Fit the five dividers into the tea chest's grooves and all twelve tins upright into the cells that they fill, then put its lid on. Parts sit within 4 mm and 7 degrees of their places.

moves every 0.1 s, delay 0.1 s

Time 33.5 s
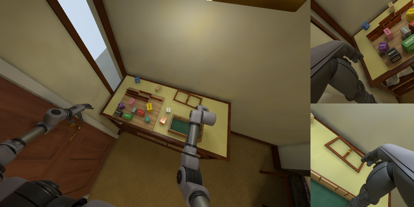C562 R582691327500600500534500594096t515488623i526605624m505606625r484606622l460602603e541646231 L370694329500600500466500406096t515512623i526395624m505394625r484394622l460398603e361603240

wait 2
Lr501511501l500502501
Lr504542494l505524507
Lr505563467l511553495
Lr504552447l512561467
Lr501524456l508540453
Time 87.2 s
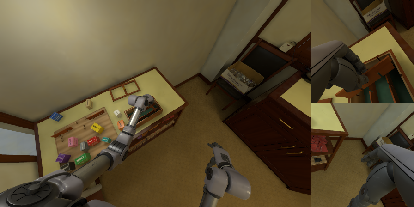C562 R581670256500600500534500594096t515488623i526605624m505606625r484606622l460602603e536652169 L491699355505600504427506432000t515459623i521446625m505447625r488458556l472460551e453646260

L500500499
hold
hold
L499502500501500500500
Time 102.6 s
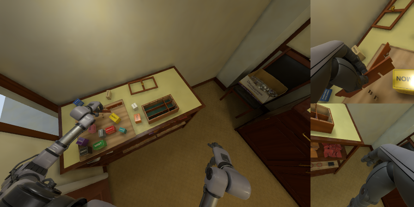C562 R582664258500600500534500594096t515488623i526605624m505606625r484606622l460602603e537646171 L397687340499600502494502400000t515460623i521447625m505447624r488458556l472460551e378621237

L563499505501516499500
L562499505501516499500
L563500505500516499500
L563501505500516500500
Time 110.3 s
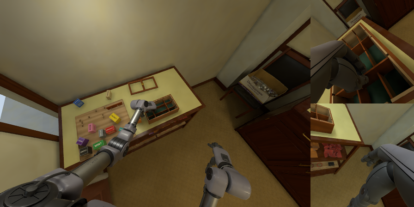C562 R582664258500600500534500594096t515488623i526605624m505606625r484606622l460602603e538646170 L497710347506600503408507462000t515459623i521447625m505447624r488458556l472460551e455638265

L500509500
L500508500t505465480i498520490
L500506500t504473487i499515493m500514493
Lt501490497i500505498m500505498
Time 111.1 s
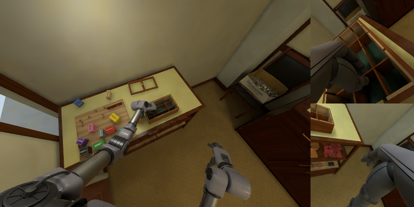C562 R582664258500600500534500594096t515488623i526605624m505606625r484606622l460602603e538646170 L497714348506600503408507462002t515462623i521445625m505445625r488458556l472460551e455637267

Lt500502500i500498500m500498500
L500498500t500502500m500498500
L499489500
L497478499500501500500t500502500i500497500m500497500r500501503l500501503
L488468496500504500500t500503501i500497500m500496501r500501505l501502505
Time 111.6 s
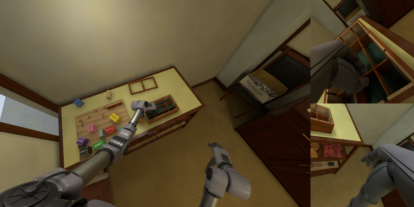C562 R582664258500600500534500594096t515488623i526605624m505606625r484606622l460602603e538646170 L497712348506600503408507462006t515464623i521443625m505443625r488458556l472460551e455637266

L476463492500506501500i500497500r500501505l501502506
L460471487499510501500r500501506l500501505
L447481482499514501500i500499500r500501505
L439490480499516501500r500501504l500500502
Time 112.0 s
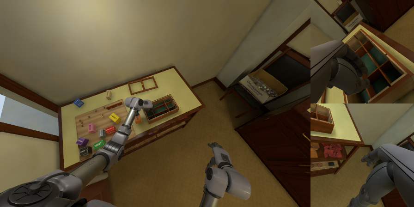C562 R582664258500600500534500594096t515488623i526605624m505606625r484606622l460602603e538646170 L487698344505600503405506471012t514467624i522440625m505440625r489459561l473463557e446641260

L438494480499517500500
L438496480499517500500r500500501l500500501
L437497480499517501500r500500501
L437498480499517501500
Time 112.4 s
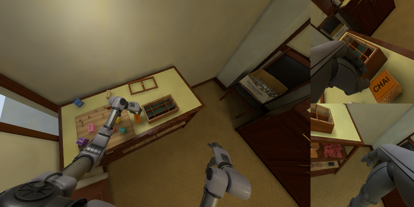C562 R582664258500600500534500594096t515488623i526605624m505606625r484606622l460602603e538646170 L461694336505600502400505495012t514467624i522439625m505440625r489460565l473462559e422641258

L437499480499517501500
L436500480499517501500
L437501479499516501500
L438502479499516501500
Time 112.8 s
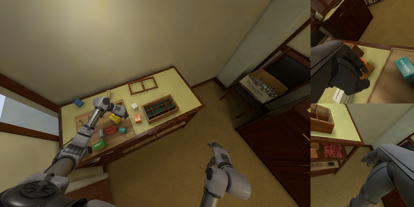C562 R582664258500600500534500594096t515488623i526605624m505606625r484606622l460602603e538646170 L434694327503600500402503520012t514467624i522439625m505440625r489460566l473462559e400633256

L439503480500516500500
L438503480500516501500
L438504480500516501500
L441505481500516501500
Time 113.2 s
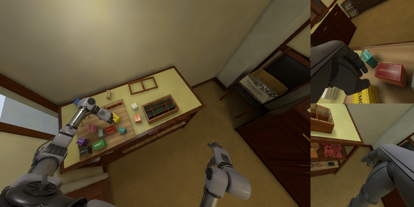C562 R582664258500600500534500594096t515488623i526605624m505606625r484606622l460602603e538646170 L404695317502600500411501545012t514467624i522439625m505440625r489460566l473462559e384621255

L442505481500516501500
L451504483500513501500
L461505487500510501500
L473506491500508502500
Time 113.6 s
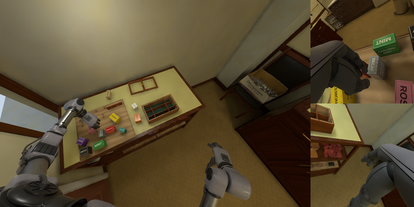C562 R582664258500600500534500594096t515488623i526605624m505606625r484606622l460602603e538646170 L383697310501600500421501561012t514467624i522439625m505440625r489460566l473462559e380617256

L484505495500505502500
L492503497
L498501499
hold
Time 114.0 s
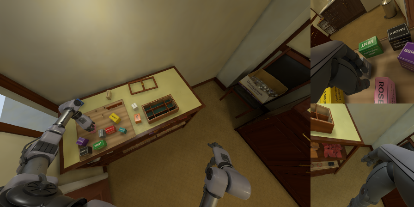C562 R582664258500600500534500594096t515488623i526605624m505606625r484606622l460602603e538646170 L375699307500600500426500567012t514467624i522439625m505440625r489460566l473462559e381617257

hold
hold
B500500499
B502505491
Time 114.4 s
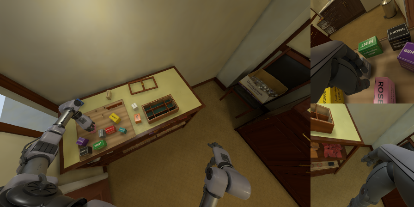C562 R582664258500600500534500594096t515488623i526605624m505606625r484606622l460602603e538646170 L375699307500600500426500568012t514467624i522439625m505440625r489460566l473462559e381617257

B504513477
B507522460
B509528446
B511533436
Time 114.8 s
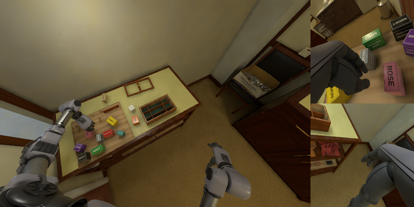C562 R581670258500600500536500593096t515488623i526605624m505606625r484606622l460602603e536653172 L375705312500600500428499569012t514467624i522439625m505439625r489460566l473462559e380624259

B512536431
B512536433
B511534437
B509529445
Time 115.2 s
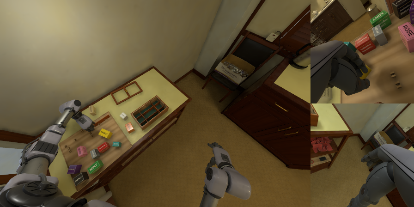C562 R581668255500600500538500592096t515488623i526605624m505606625r484606622l460602603e533651169 L376703314500600500430500571012t514467624i522439625m505440625r489460566l473462559e380622264

B507522458
B504514473
B501505490
hold
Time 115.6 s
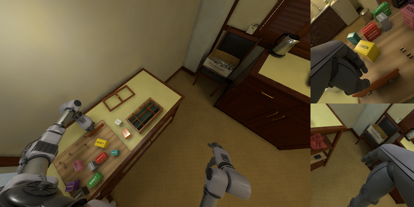C561 R578671255500600500534500594096t515488623i526605624m505606625r484606622l460602603e534654168 L371706305499600500426499568012t514467624i522439625m505440625r489460566l473462559e377625255

hold
hold
hold
hold
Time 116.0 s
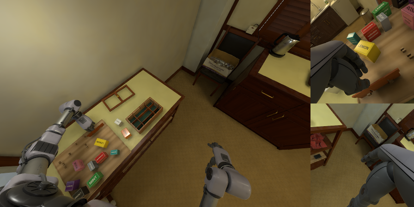C561 R578671255500600500534500594096t515488623i526605624m505606625r484606622l460602603e534654168 L371706305500600500426499568012t514467624i522439625m505439625r489460566l473462559e377625255

L500501500
L499504500
L499509500
L499515500500499500500
L499519500
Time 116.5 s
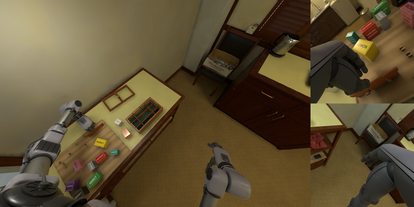C561 R578671255500600500534500594096t515488623i526605624m505606625r484606622l460602603e534654168 L370710305500600500426500567012t514467624i522439625m505440625r489460566l473462559e380627257

L500521501
L500521501t501499500i500501500m500502500
L500518501t501496500i500504500m500505500
L500514500m500506500
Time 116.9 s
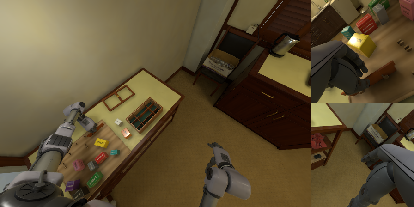C561 R578671255500600500534500594096t515488623i526605624m505606625r484606622l460602603e533654168 L370719305500600500426500567010t515466624i522440625m505441626r489460566l473462559e389629265

L500509500t500496500i500504500m500506500
L501505500t500496500i500504500m500506499
L500502500t500496500i500504500
Lt500501500i500505500m500500499
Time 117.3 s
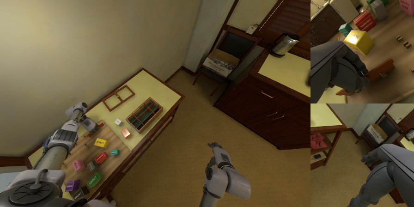C561 R578671255500600500534500594096t515488623i526605624m505606625r484606622l460602603e534654168 L370721305500600500426500567002t515463625i521445625m505447626r489460566l473462559e392629269

Lt501492497i500503499m500504498
Lt503477490i499510495m500512494r500500498l500500498
Lt505463481i499516492m500518490r500500497
Lt506461478i499518490m500520488l500500497
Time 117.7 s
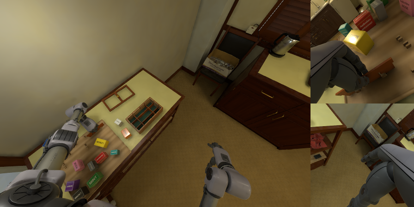C561 R578671255500600500534500594096t515488623i526605624m505606625r484606622l460602603e534654168 L370721305500600500426500567000t515461624i521447625m505447625r489460565l473462558e392629269

L499498501r500500497
L499490501r500500497l500500498
L499478501l500500498
L500465500500499500500r500500497l500500498
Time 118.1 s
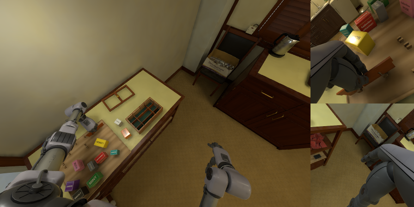C561 R578671255500600500534500594096t515488623i526605624m505606625r484606622l460602603e534654168 L370717305499600500426499567000t515460623i521447624m505448625r489460561l473462555e387629263

L506456502500498500500
L521456507500493499500t506464479i498520490r500499497l500499498
L537461511500488498500
L550474515499484498500
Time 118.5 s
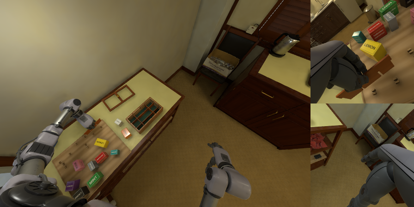C561 R578671255500600500534500594096t515488623i526605624m505606625r484606622l460602603e534654168 L376701307498600501421498562000t515459623i521446625m505448625r488459558l473462553e374623253

L557486518499481497500r500499498l500499498
L560494519499480497500
L560495520500479498500
L560496520500479498500
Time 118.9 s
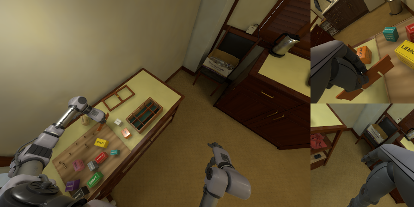C561 R578671255500600500534500594096t515488623i526605624m505606625r484606622l460602603e534654168 L403695316501600499406501534000t515459623i521446625m505448625r488458556l472461551e375625251

L560497520500480498500
L560499520500480498500
L558500519501480498500
L560501520501480498500
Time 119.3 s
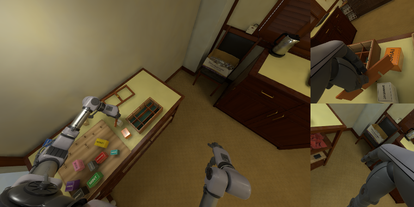C561 R578671255500600500534500594096t515488623i526605624m505606625r484606622l460602603e533654168 L429694324503600499400503505000t515459623i521446625m505448625r488458556l472461551e388636251

L560502520501480499500
L560503520501480499500
L558505519501480499500
L556506518501481499500
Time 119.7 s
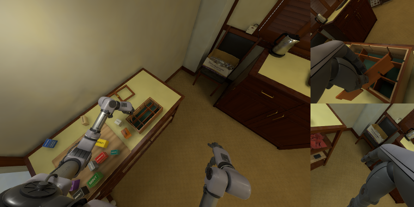C561 R578671255500600500534500594096t515488623i526605624m505606625r484606622l460602603e533654168 L454695333505600501403505475000t515459623i521446625m505448625r488458556l472461551e411648250

L554506518501482499500
L547506515501484500500
L537508512501487500500
L523510507501492500500
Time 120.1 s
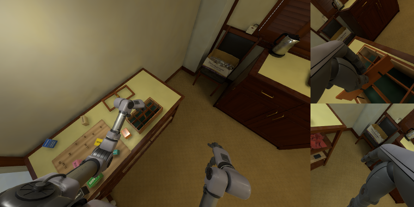C561 R578671255500600500534500594096t515488623i526605624m505606625r484606622l460602603e533654168 L475698339506600502412506453000t515459623i521446625m505448625r488458556l472461551e434652250

L513510504501496500500
L506507502501498500500
hold
hold
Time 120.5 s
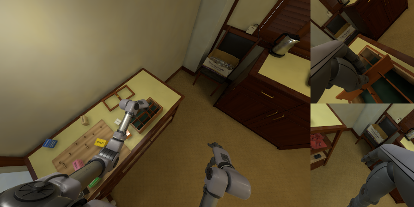C561 R578671255500600500534500594096t515488623i526605624m505606625r484606622l460602603e534654168 L478701341506600503414507449000t515459623i521446625m505448625r488458556l472461551e438652250

hold
L499500499501502500500
L499501499502503500500
L499502499502504499500
L499502499502504499500
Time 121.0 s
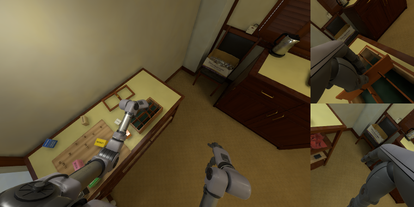C561 R578671255500600500534500594096t515488623i526605624m505606625r484606622l460602603e534654168 L478701340506600505413508452000t515459623i521446625m505448625r488458556l472461551e437652250

L499502500501503499500
L499503500
L500506500
L500508500
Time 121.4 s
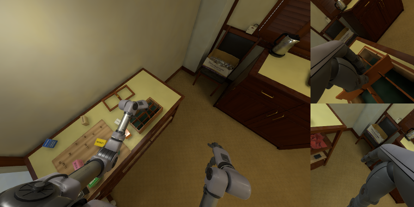C561 R578671255500600500534500594096t515488623i526605624m505606625r484606622l460602603e534654168 L478703340508600506411510455000t515459623i521446625m505448625r488458556l472461551e436652250

L501508500501496500500
L501508500501491500500
L501508499500488500500
L500507500500487500500
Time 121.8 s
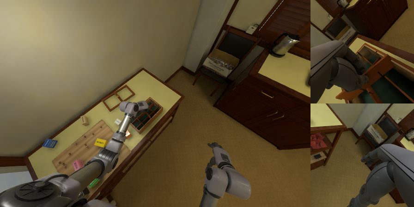C561 R578671255500600500534500594096t515488623i526605624m505606625r484606622l460602603e534654168 L478706340507599507415510448000t515459623i521446625m505448625r488458556l472461551e438653247

L501505501500489500500
L500505500500492500500
L500503500501495500500
L500502500
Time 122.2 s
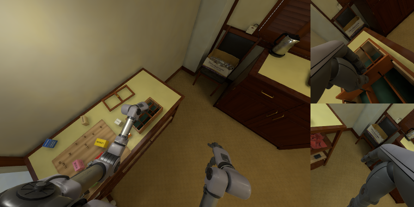C561 R578671255500600500534500594096t515488623i526605624m505606625r484606622l460602603e534654168 L478708341506599508423510437000t515459623i521446625m505448625r488458556l472461551e440653245

hold
Lt506465480m500520487r500499500l500499500
hold
hold
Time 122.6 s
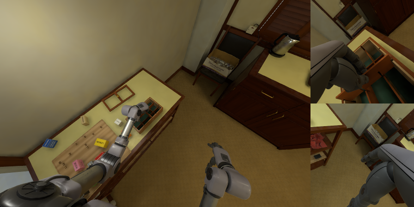C561 R578671255500600500534500594096t515488623i526605624m505606625r484606622l460602603e534654168 L478709341506599509424510435000t515459623i521446625m505448625r488458556l472460551e440653244

L500500499
L500501499
L500502499
L500503500
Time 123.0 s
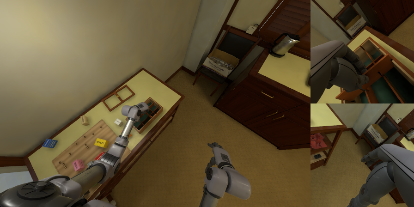C561 R578671255500600500534500594096t515488623i526605624m505606625r484606622l460602603e534654168 L478709340506599509424510435000t515459623i521446625m505448625r488457556l472460551e440653244

L500503500
L500503500
L500502500
L500501500
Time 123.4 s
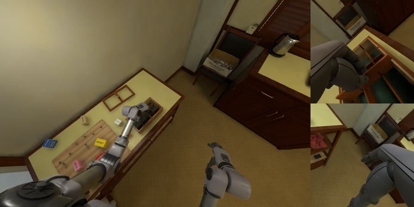C561 R578671255500600500534500594096t515488623i526605624m505606625r484606622l460602603e534654168 L478711340506599509424510435000t515459623i521446625m505448625r488457556l472460551e440653244

L499501500
L499501499
hold
hold
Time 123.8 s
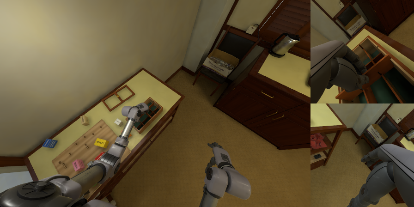C561 R578671255500600500534500594096t515488623i526605624m505606625r484606622l460602603e534654168 L478711340506599509424510435000t515459623i521446625m505448625r488457556l472460551e440653244

L501500501499500500500
L502501502
hold
hold
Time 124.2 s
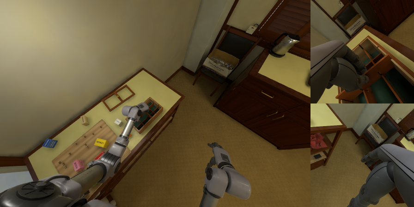C561 R578671255500600500534500594096t515488623i526605624m505606625r484606622l460602603e534654168 L478711340506599508424510435000t515460623i521446625m505448625r488457556l472460551e441653245

L500500500
L499501499
hold
L499502500
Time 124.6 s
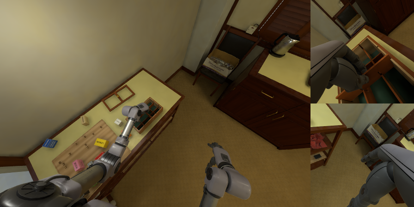C561 R578671255500600500534500594096t515488623i526605624m505606625r484606622l460602603e534654168 L478711340506599508424510435000t515460623i521446625m505448625r488457556l472460551e441653244

L500502500
hold
hold
hold
L500502501
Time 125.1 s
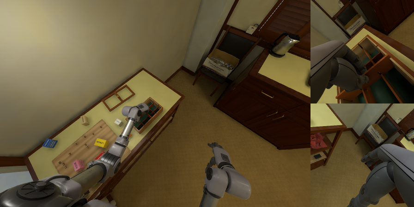C561 R578671255500600500534500594096t515488623i526605624m505606625r484606622l460602603e534654168 L478712340506599508424510435000t515460623i521446625m505448625r488457556l472460551e441653245

L501504501
L501504501
L500505500
L500505500
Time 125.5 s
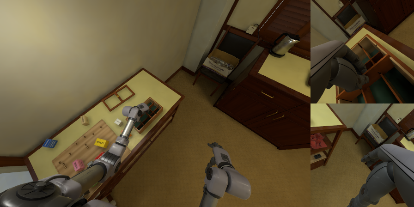C561 R578671255500600500534500594096t515488623i526605624m505606625r484606622l460602603e534654168 L478713340506599508424510435000t515460623i521446625m505448625r488457556l472460551e441653245

L500505500
L500505500
L500504500
L500503500
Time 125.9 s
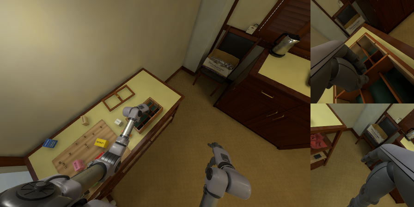C561 R578671255500600500534500594096t515488623i526605624m505606625r484606622l460602603e534654168 L478716340506599508424510435000t515460623i521446625m505448625r488457556l472460551e441653246

L500503500
hold
hold
hold
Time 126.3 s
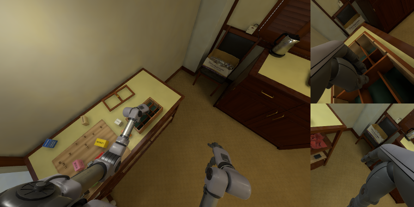C561 R578671255500600500534500594096t515488623i526605624m505606625r484606622l460602603e534654168 L478717340506599508424510435000t515460623i521446625m505448625r488457556l472460551e441653246

L500503500
L500507500
L500509500
L500510500
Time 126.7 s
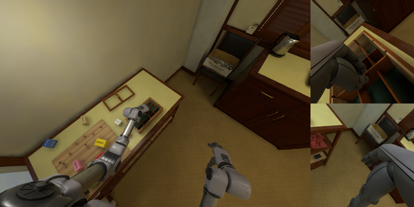C561 R578671255500600500534500594096t515488623i526605624m505606625r484606622l460602603e534654168 L478718340506599508424510435000t515460623i521446625m505448625r488457556l472460551e441653246

L500508500i498521489
L500505501t504473487i499516492m500515491
Lt501490497i500506498m500505498
Lt500501500i500499500m500499500
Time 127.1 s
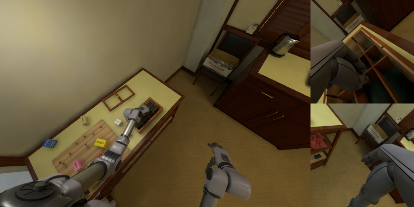C561 R578671255500600500534500594096t515488623i526605624m505606625r484606622l460602603e534654168 L478721340506599508424510435000t515460623i521446625m505448625r488457556l472460551e441653247

hold
Li500499500
Lt500500499i500499500m500499500
Lt500502500i500497500m500497500
